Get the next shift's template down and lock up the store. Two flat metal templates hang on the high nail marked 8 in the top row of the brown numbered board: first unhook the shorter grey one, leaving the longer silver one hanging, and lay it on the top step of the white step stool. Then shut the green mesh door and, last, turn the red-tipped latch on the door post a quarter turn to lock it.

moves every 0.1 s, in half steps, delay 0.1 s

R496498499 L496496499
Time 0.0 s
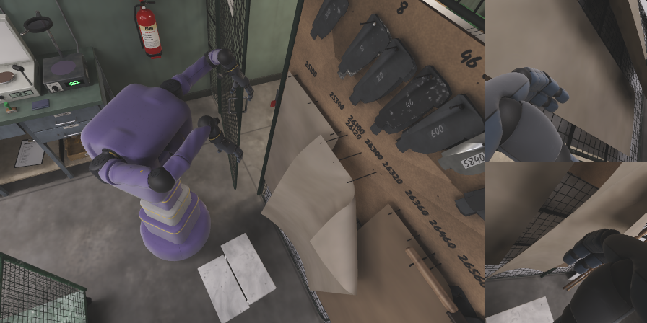C556 R500755429500600500592500460082t517489604i526592607m507592607e439716373 L513741514500600499408500540083t517511604i526408607m507408607e470740582

E497491
E491468
L496498499 E482435
E473402
E465376
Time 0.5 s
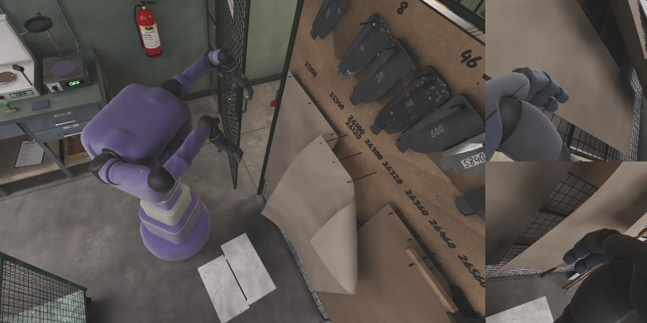C556 R500755429499600500592500460082t517489604i526592607m507592607e439716373 L513741514500600499408500540083t517511604i526408607m507408607e470740582

E461362
E461362
E465377
E473405
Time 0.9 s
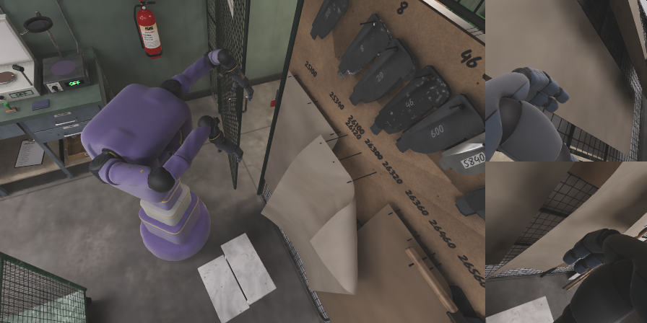C556 R500755429499600500592500460082t517489604i526592607m507592607e439716373 L513741514500600499408500540083t517511604i526408607m507408607e470740582

E483441
hold
hold
hold
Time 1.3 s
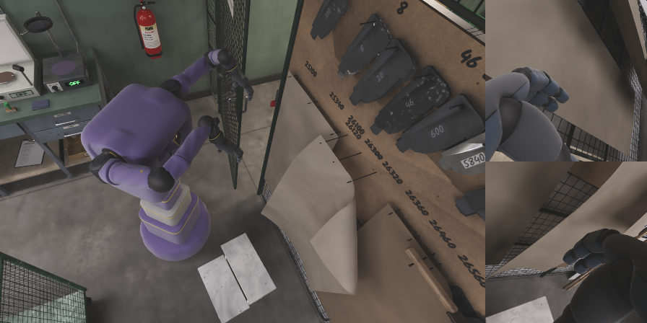C556 R500755429499600500592500460082t517489604i526592607m507592607e439716373 L513741514500600499408500540083t517511604i526408607m507408607e470740582

hold
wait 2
R496496498 L496496498
R496492498 L496492498
R496484498e498488502 L496484498e504492496
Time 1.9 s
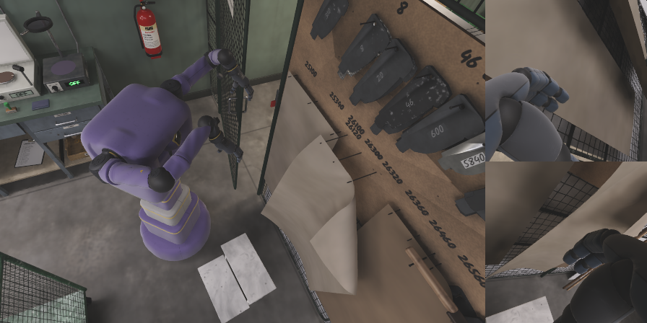C556 R500754429499600500592500460082t517489604i526592607m507592607e439716373 L513740514500600499408500540083t517511604i526408607m507408607e470740582

R496476498e498476502 L496474498e504482496
R496466500e498466502 L496466500e504472498
R496458500e498460502 L496458500e504466496
R496452500e498456504 L494450498e508462494
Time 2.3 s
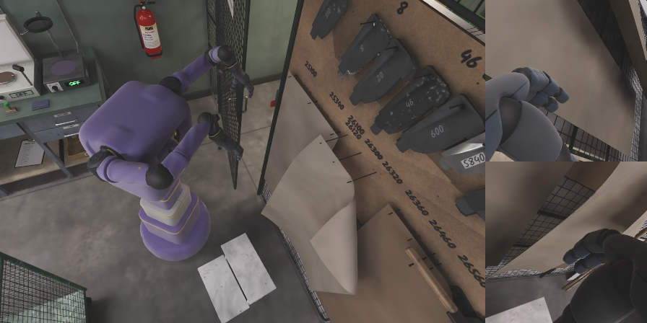C556 R500748429500600500592500460082t517489604i526592607m507592607e438709373 L513734514500600499408500540083t517511604i526408607m507408607e471735581

R496444498e496452504 L496442498e512460490
R496446498e496454504 L496446498e510460490
R496456498e498460502 L496456498e504464496
R496460498e500460502 L496458498e502464498
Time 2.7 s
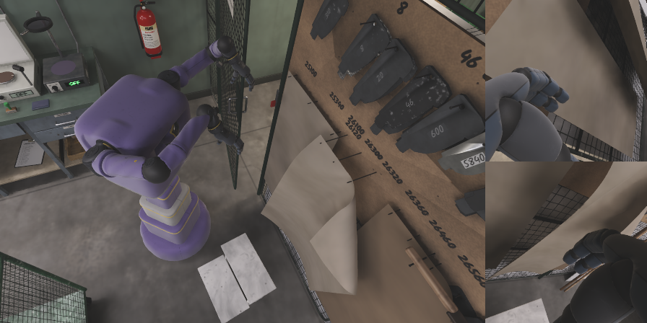C556 R500737429499600500592501460082t517489604i526592607m507592607e438699374 L513723514499600499408500540083t517511604i526408607m507408607e472726580

R496454500e498456502 L498452498e504460496
R496454498e498458502 L496454498e504460496
R496458498e500462502 L496458500e502464496
R498458498e500462502 L496458500e504466496
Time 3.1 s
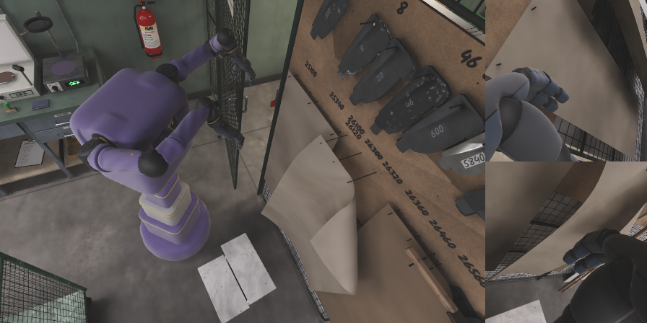C556 R500728429499600500592500460082t517489604i526592607m507592607e437690374 L513714514499600499408500540083t517511604i526408607m507408607e473718579

R498456500e500460502 L496456498e504464496
R496458500e500460502 L496458498e502462498
R496456498e500460500 L496456498e504462496
R496454498e500458500 L496454498e504460496
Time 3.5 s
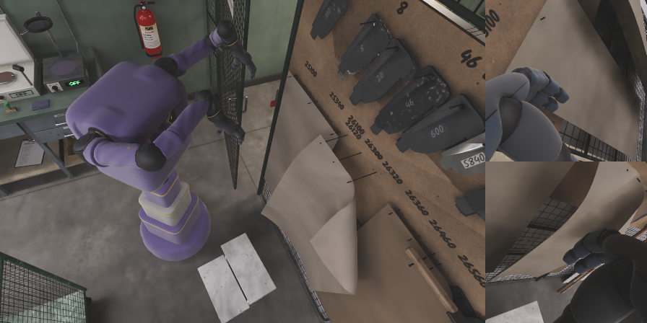C556 R500719429499600500592500460082t517489604i526592607m507592607e437681374 L513705514499600499408500540083t517511604i526408607m507408607e473710579

R496454498e500456502 L496452498e504458496
R496458498e500460502 L496456498e502460498
R496458498e500462502 L496458498e504464496
R496460500e500462500 L496460500e502466498
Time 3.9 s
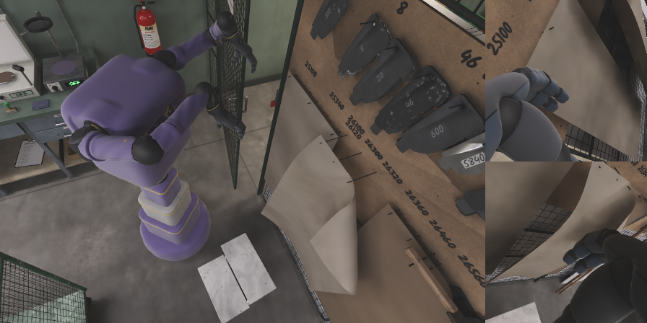C556 R500710429499600500592500460082t517489604i526592607m507592607e437672374 L513696514499600499408500540083t517511604i526408607m507408607e474701578

R496456500e500460500 L496456500e504462496
R494458498e500460500 L496458498e502462498
R494458498e500460500 L496458498e504462496
R496456498e500460502 L494456498e506462496
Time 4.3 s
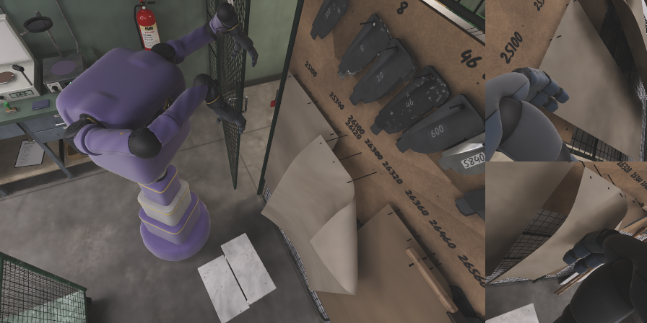C556 R500701429499600500592500460082t517489604i526592607m507592607e436663374 L513687514499600499408500540083t517511604i526408607m507408607e474693578

R496458498e502462502 L494458498e504464496
R496460498e502462500 L496460498e502464498
R496464498e502462500 L496464498e500464500
R496472498e502470500 L496470498e498470502
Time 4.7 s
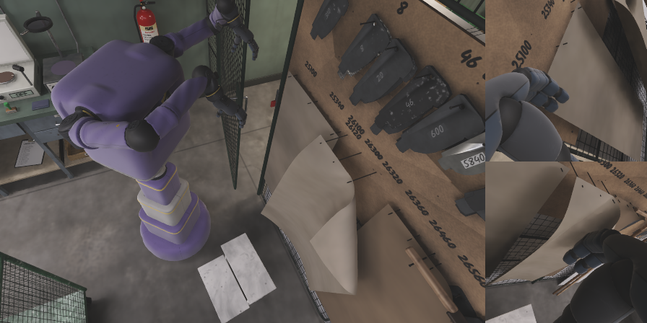C556 R500693429499600500592500460082t517489604i526592607m507592607e437654374 L513679514499600499408500540083t517511604i526408607m507408607e474685578

R496482500e502482500 L496480500e502484498
hold
L496496498
R496496498
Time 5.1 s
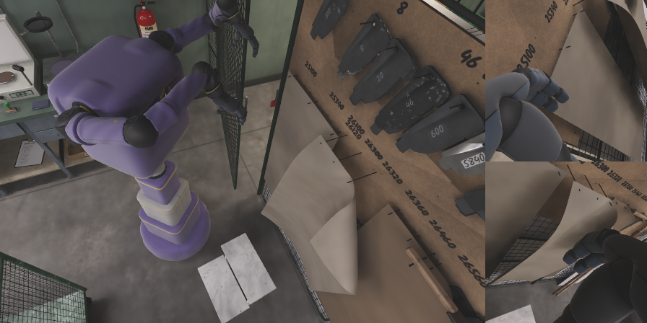C556 R500692429499600500592500460082t517489604i526592607m507592607e437652374 L513678514499600499408500540083t517511604i526408607m507408607e474683578

hold
hold
R487496483 L499500486494496496500
R479496467500502500500 L505508470486490493500
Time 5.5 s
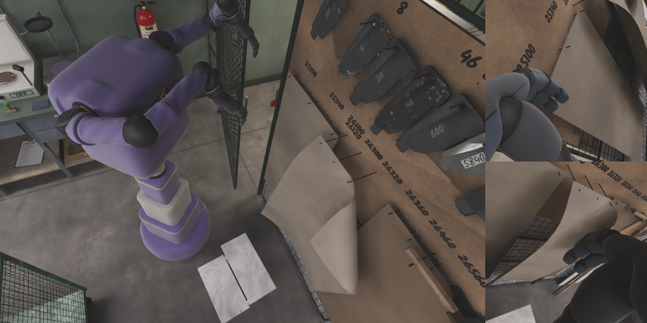C556 R499692428499600500592500460082t517489604i526592607m507592607e436652373 L513678513500600497408501539083t517511604i526408607m507408607e474683578

R476496455500504500500 L510520448478484493500
R472498449500506500500 L515534432472480491500
R468498441500506500500 L517544425470478489500
R466498435500506500500 L519548423470478489500
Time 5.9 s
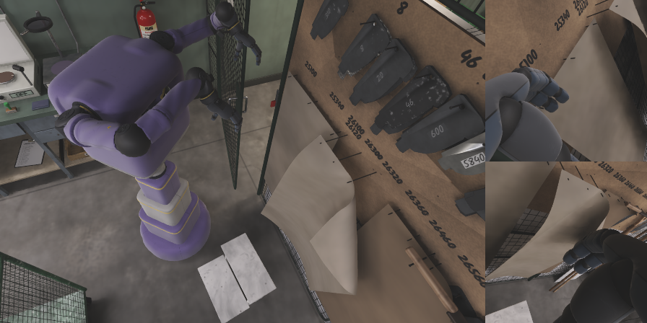C556 R494692417499600500590500456082t517489604i526592607m507592607e431652364 L517685500508598479404513524083t517511604i526408607m507408607e476688576

R463496429500506500500 L519550419470480489500
R459498424500506500500 L519550417470480489500
R457498418500506500500 L521546419468478489500
R455498414500506500500 L525540421468478489500
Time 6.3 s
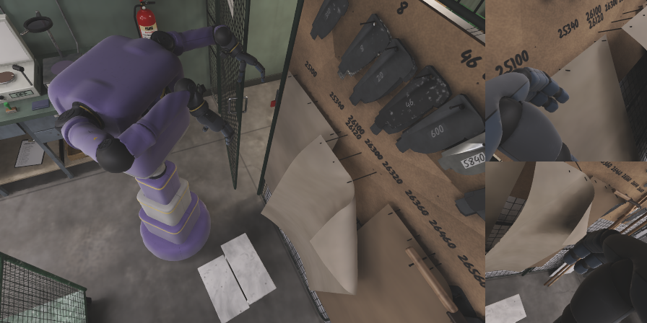C556 R486692402500600500588500452082t517489604i526592607m507592607e421653350 L523696482519590460403523504083t517511604i526408607m507408607e481698567

R453496410500506500500 L529532425470478489500
R451496408500508500500 L531524429470478491500
R449496406500508500500 L534512435470478489500
R450498404500508500500 L538502441470478489500e518540435
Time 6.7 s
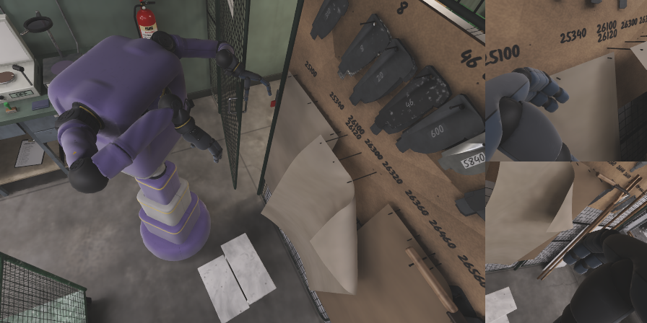C556 R476692382500600500585500448082t517489604i526592607m507592607e405657337 L530702466533577446406528483083t517511604i526408607m507408607e486710553

R449498406500508500500e418518457 L542488448470478489500e518528437
R449496406498508502500 L548474454468478489500
R449496406498508500500 L551456462468478489500
R451498406500508500500 L555442470470478489500
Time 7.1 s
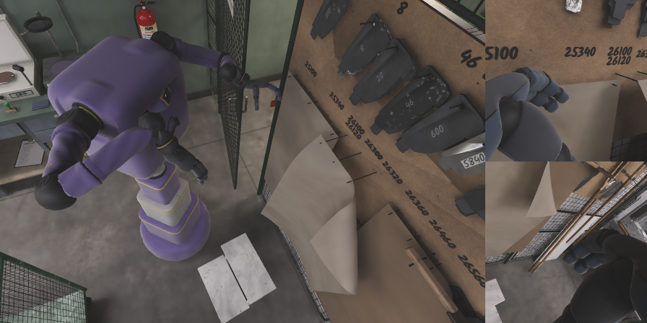C556 R466692362500600500582500443082t517489604i526592607m507592607e387662329 L541697455547561437412528461083t517511604i526408607m507408607e490715540

R451498406500508500500 L559428478470478489500
R451496408500508502500 L559416486472480491500e522474443
R453496414500508500500 L556408496474482491500e522464451
R455496418498508500500 L554402504476484491500e522456453
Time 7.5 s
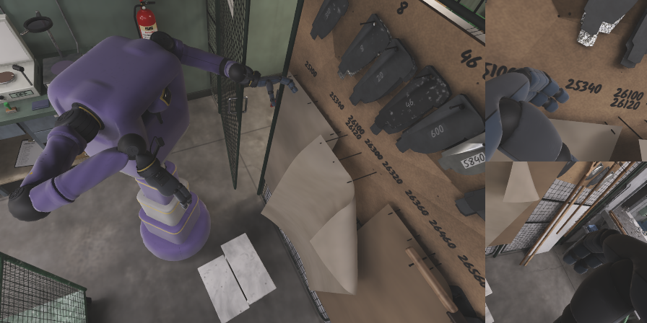C556 R454692339500600500578500438082t517489604i526592607m507592607e370668326 L556677451562543434422523442083t517511604i526408607m507408607e494710527

R459498422498508500500 L550402510480484493500e520452457
R461498424500508500500 L550400512482486493500e518446459
R463496431500506500500 L548400514482488493500e513446462
R464496437500506500500 L543402516484488493500e511442464
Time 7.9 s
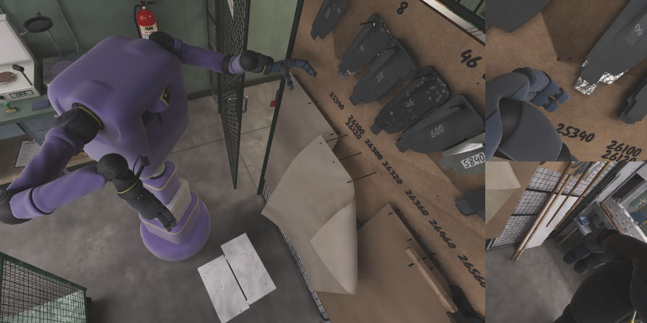C556 R447692325500600500575500434082t517489604i526592607m507592607e359673326 L566659452569533435428518433083t517511604i526408607m507408607e498699518

R468496445 L539408519486490495500e509440468
R472496451498504500500 L533418519488492496500
R478496459498504500500 L525436517490494496500
R481498469 L518452513492494498500
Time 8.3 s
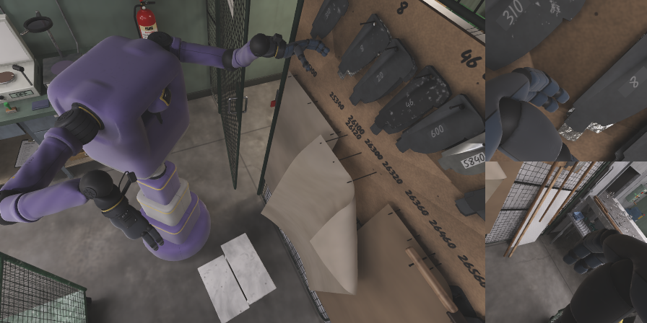C556 R441692313500600500573500432082t517489604i526592607m507592607e353676327 L574642455574525437433514427083t517511604i526408607m507408607e499688513

R489498484500502500500 L508474508
L502490506
hold
hold
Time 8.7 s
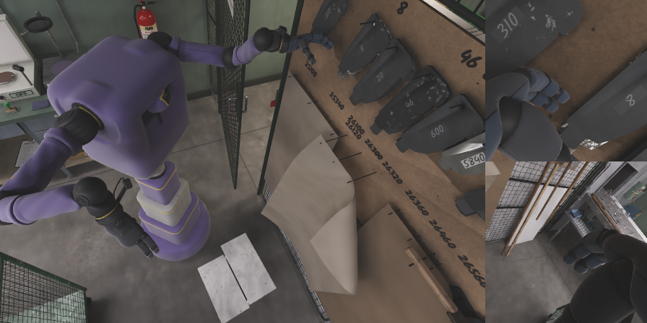C556 R440692311500600500573500431082t517489604i526592607m507592607e352676327 L575638455575524438434513426083t517511604i526408607m507408607e499685511

hold
L496498504
R496496506
R496494508
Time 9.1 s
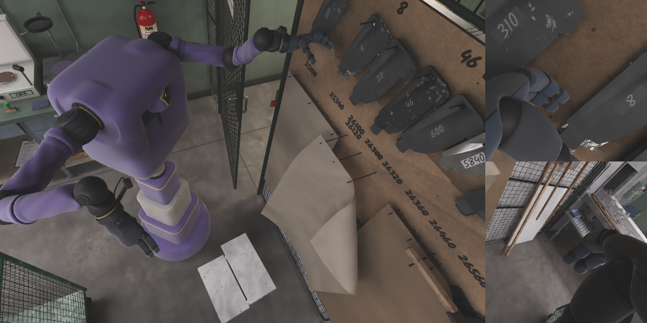C556 R440692311500600500573500432082t517489604i526592607m507592607e352676327 L575638455575524438434513426083t517511604i526408607m507408607e499686511

hold
hold
L500498504
L510504504
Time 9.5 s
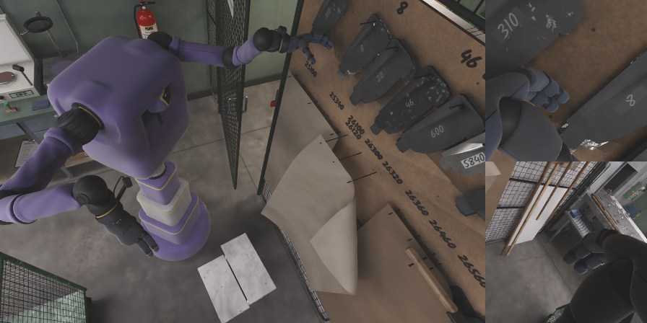C556 R440692312500600500573500432082t517489604i526592607m507592607e352676327 L575639455575524438434513426083t517511604i526408607m507408607e499686511

L520508503498500498500
L526514503496500500500
L528516503496500500500
L524512503
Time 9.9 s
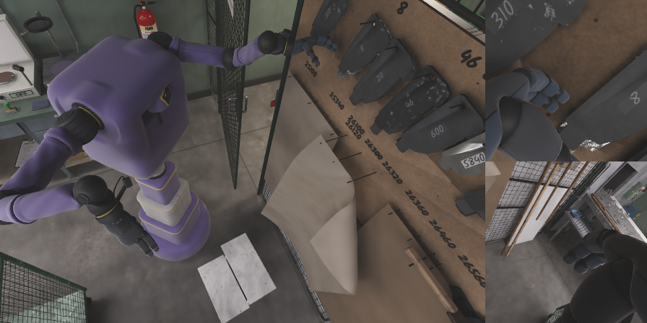C556 R440692311500600500573500432082t517489604i526592607m507592607e352676327 L581642455575523438434512426083t517511604i526408607m507408607e499686510

L518508505498500500500
L508502504
hold
hold
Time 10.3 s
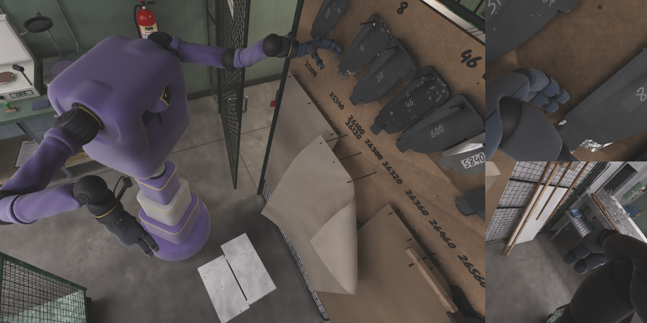C556 R440692311500600500573500432082t517489604i526592607m507592607e352676327 L584643454575522437434511425083t517511604i526408607m507408607e499686509

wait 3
L496496508
hold
L496496508
hold
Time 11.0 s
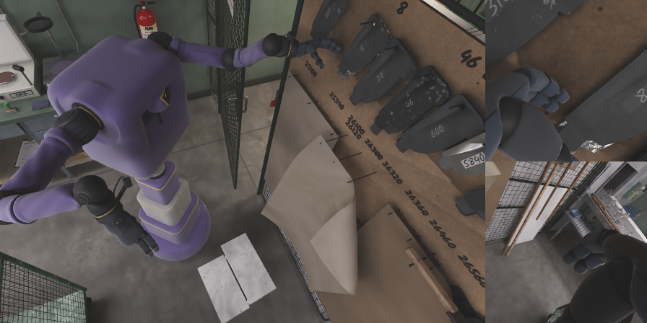C556 R440692311500600500573500432082t517489604i526592607m507592607e352676327 L583643455575522437434511425083t517511604i526408607m507408607e499686510

hold
hold
L500498504
L502498504
L504496506
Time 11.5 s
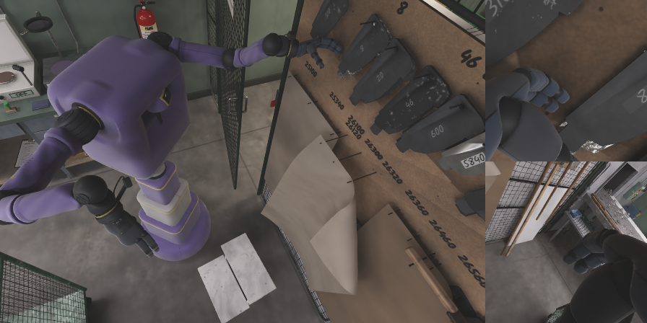C556 R440692311500600500573500432082t517489604i526592607m507592607e352676327 L584643455575522437434511425083t517511604i526408607m507408607e499686510

L504498506
L504498506
L504498504
L502498504
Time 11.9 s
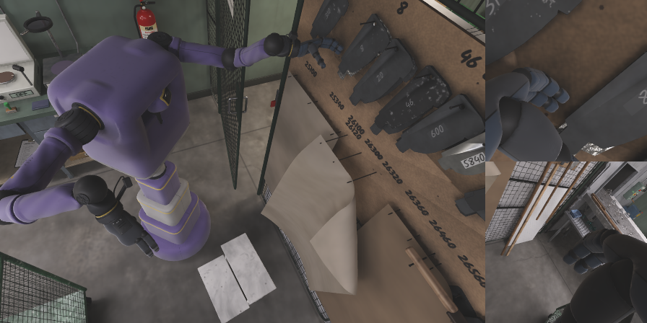C556 R440692311500600500573500432082t517489604i526592607m507592607e352676327 L585643455575522437434511425083t517511604i526408607m507408607e499686509

L502498506
L504498506
L498498504
hold
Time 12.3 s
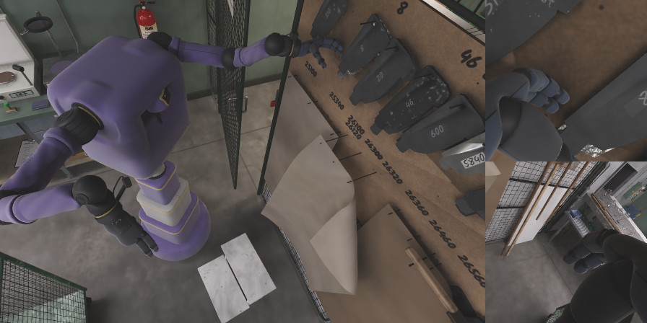C556 R439692311500600500573500431082t517489604i526592607m507592607e352676327 L585643455575522438434511425083t517511604i526409607m507409607e499685509

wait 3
Lm500499500
hold
L502500500498500498500
L506504492
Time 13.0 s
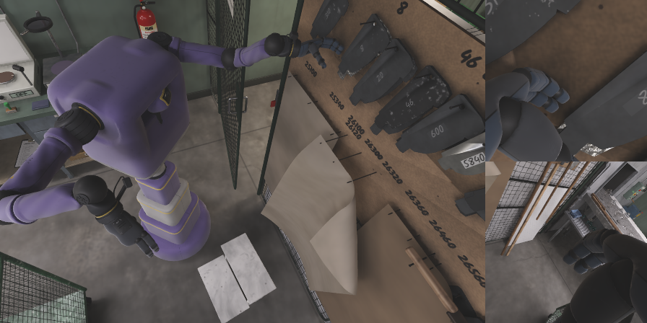C556 R440692311500600500573500432082t517489604i526592607m507592607e352676327 L585643455575522437434511425083t517511604i526409607m507409607e499686509

L506504488
L506500490
L506492492m500498500
L504488494
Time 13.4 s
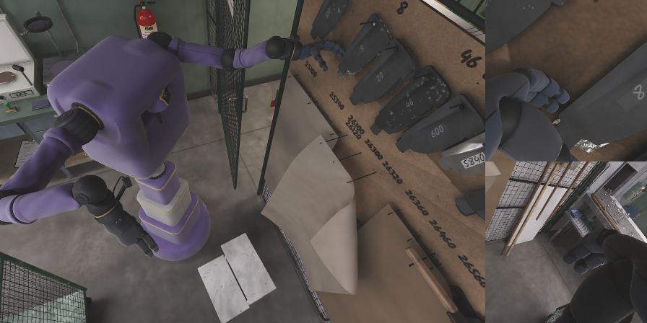C556 R440692311500600500573500432082t517489604i526592607m507592607e353676327 L587643452575521437435511425083t517511604i526409607m507409607e498684506

L504484494m500497499
L504484494
L504484494
L504482494
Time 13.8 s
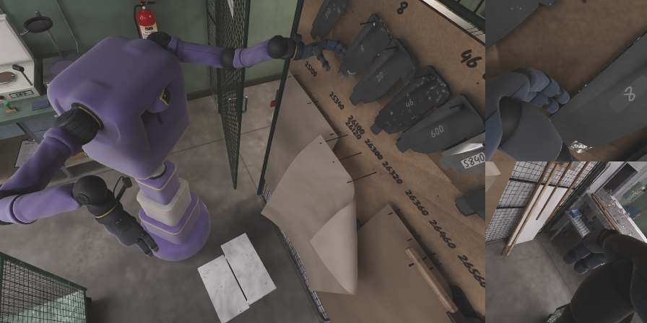C556 R440692311500600500573500432082t517489604i526592607m507592607e353676327 L588641450575521438435511425083t517511604i526409607m507409607e498681503

L504484492m500497499
L504484492
L502486490m500496499
L500486490
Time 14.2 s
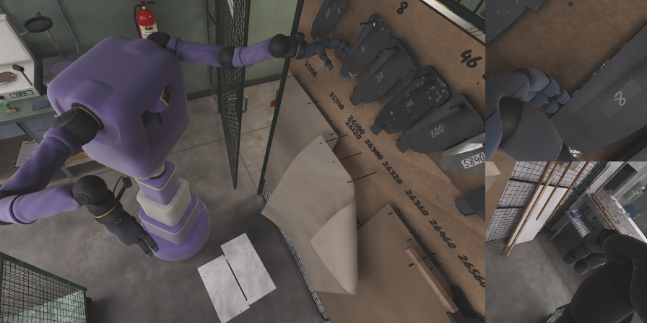C556 R440692311500600500573500432082t517489604i526592607m507592607e353676327 L589638446575521438435511425083t517511604i526408606m507408606e496676499

L496488488498500500500
L492490488
L492492490m500499500
L492492492m500501500
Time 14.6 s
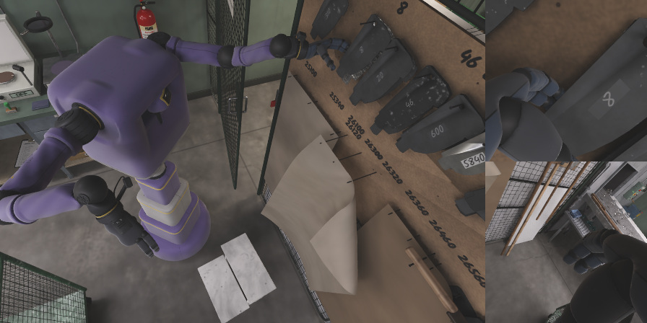C556 R440692311500600500573500432082t517489604i526592607m507592607e352676327 L588636443575521437435511425083t517511604i526407606m507407606e495674496

hold
hold
hold
hold
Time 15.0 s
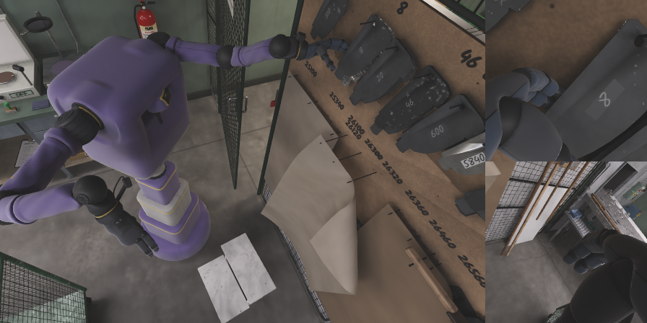C556 R440692311500600500573500432082t517489604i526592607m507592607e352676327 L588635442575521437435511425083t517511604i526407606m507407606e495673496

hold
hold
L496500506
hold
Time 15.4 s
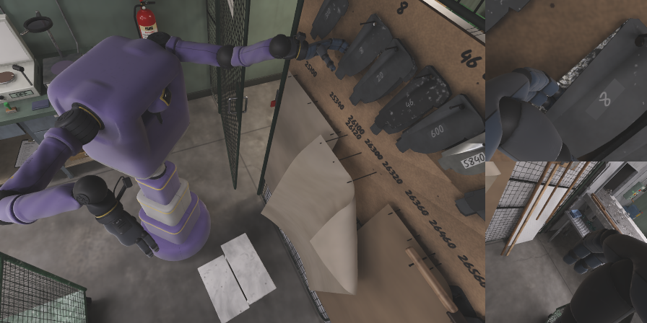C556 R440692311500600500573500431082t517489604i526592607m507592607e352676327 L588636442575521437435511425083t517511604i526408606m507408606e495674496

hold
hold
hold
hold
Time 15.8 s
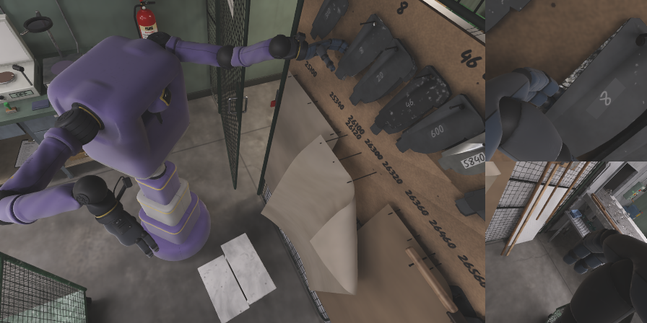C556 R440692311500600500573500432082t517489604i526592607m507592607e352676327 L588636442575521437435511425083t517511604i526408606m507408606e495674496

hold
hold
hold
hold
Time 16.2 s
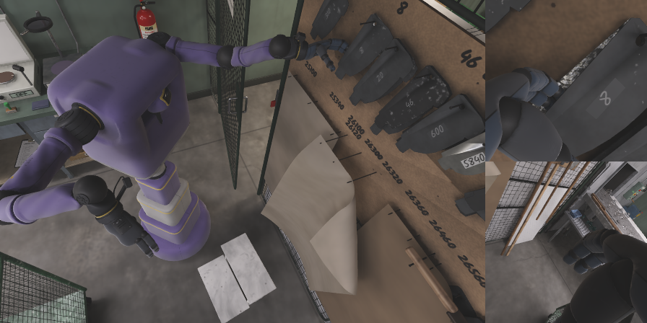C556 R440692311500600500573500432082t517489604i526592607m507592607e352676327 L588636442575521437435511425083t517511604i526408606m507408606e495674496

hold
hold
hold
hold
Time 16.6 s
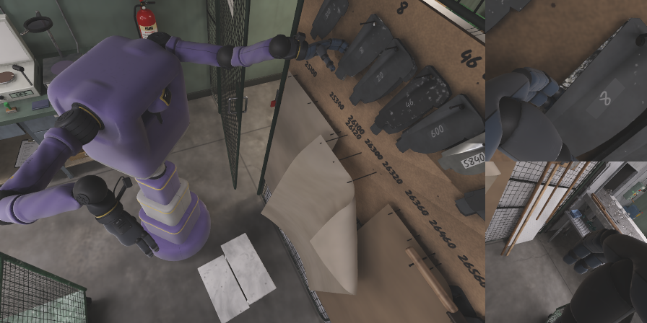C556 R440692311500600500573500432082t517489604i526592607m507592607e352676327 L588636442575521437435511425083t517511604i526408606m507408606e495674496

L496498506496502498500t500496501i500505500m500505500
L496498510492502498500i500506500m500506500
L498498512488502496500t500495501i500506500m500506500
L500498510488502496500t500493500i500506500m500506500
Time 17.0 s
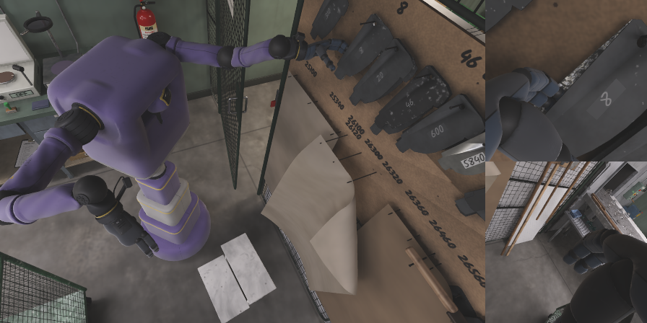C556 R440692311500600500573500432082t517489604i526592607m507592607e352676327 L588636443575518436434509425080t517507605i526412606m507412606e496676497

L500500510488504496500t500494500i500506500m500506500
L500498510488504496500t500494500i500506500m500506500
L500498512488502496500t500494500i500506500m500506500
L500498512490502496500t500494500i500506500m500506500
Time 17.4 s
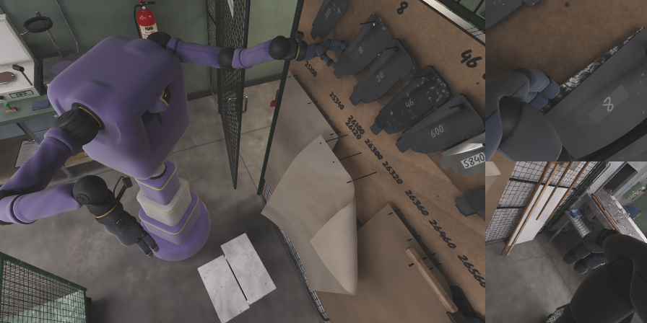C556 R440692311500600500573500432082t517489604i526592607m507592607e352676327 L588636444574509433432504426064t517499605i526420606m507420606e496679498

L500500510490502496500t500494500i500505500m500505500
L500500510488502496500t500494500i500505500m500505500
L500500510488504496500t500495500i500505500m500505500
L500500510490504496500t500495500i500505500m500505500
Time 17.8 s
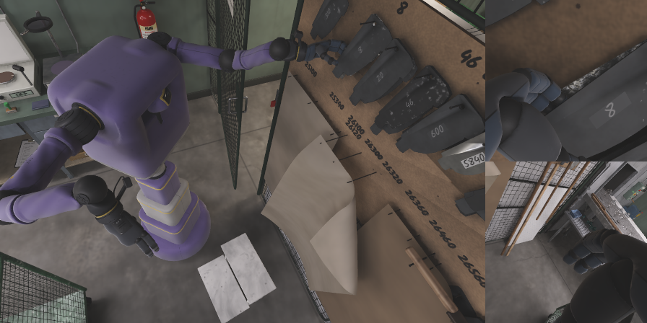C556 R440692311500600500573500432082t517489604i526592607m507592607e352676327 L589636445572501431431500428051t517492605i526426606m507426606e497682500

L500500510488502496500t500495500i500505500m500505500
L500500510488502496500t500495500i500505500m500505500
L500500510490502496500i500505500m500505500
L500500512490502494500t500496500i500505500m500505500
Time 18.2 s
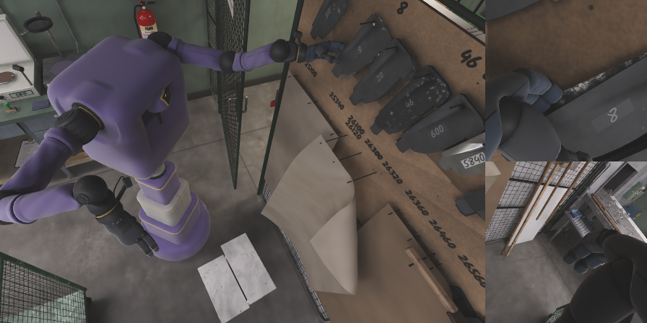C556 R440692311500600500573500432082t517489604i526592607m507592607e352676327 L589636446571494430430497429041t517488605i526431606m507431606e497684501

L500500510488504494500i500505500m500505500
L500502510488504496500t500496500i500505500m500505500
L500500510490502496500i500505500m500505500e502504504
L500500510490502496500t500496500i500505500m500505500e500506506
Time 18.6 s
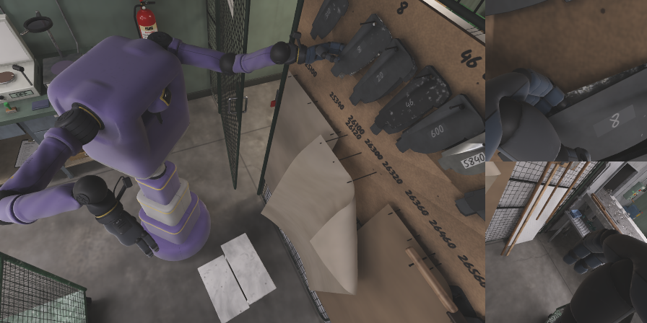C556 R440692311500600500573500431082t517489604i526592607m507592607e352676327 L590637448569485429428494431030t517483605i526437606m507437606e497687502

L500500510488502494500t500496500i500505500m500505500e500508502
L502500510488502494500t500496500i500505500m500505500
L502502510490504496500t500496500i500505500m500505500
L500502508490504496500t500496500i500505500m500505500
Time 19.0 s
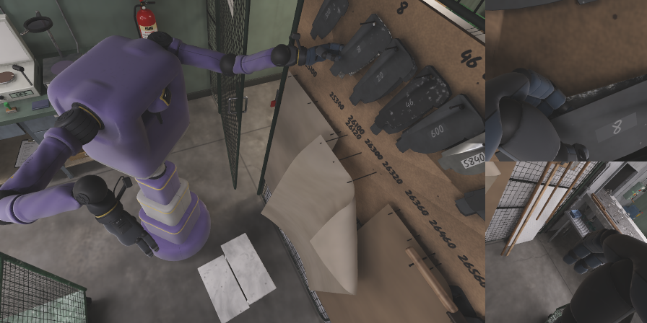C556 R440692311500600500573500432082t517489604i526592607m507592607e352676327 L591637449567477430426491433020t517479606i526443606m507443606e497689503

L500502508488502496500t500496500i500505500m500505500
L500502508488502496500t500496500i500505500m500505500
L502500508490502494500t499496500i500505500m500505500
L502500508490502494500t499496500i500505500m500505500
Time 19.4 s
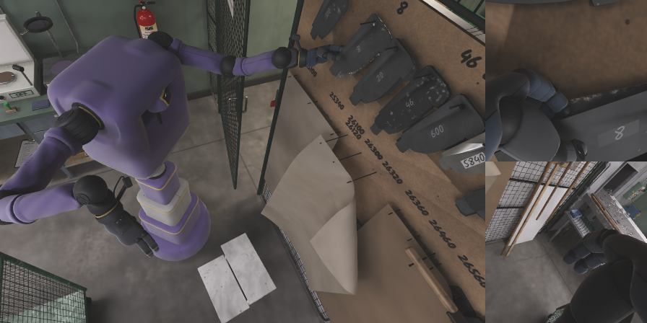C556 R440692311500600500573500432082t517489604i526592607m507592607e352676327 L591638450565469431425488435010t517475606i526449606m507449606e497691502

L502500508t500495500i500505500m500505500
L502500510t500495500i500505500m500505500
L502498510t500495500i500504500m500504500
L502498510t500495498i500503498m500502499
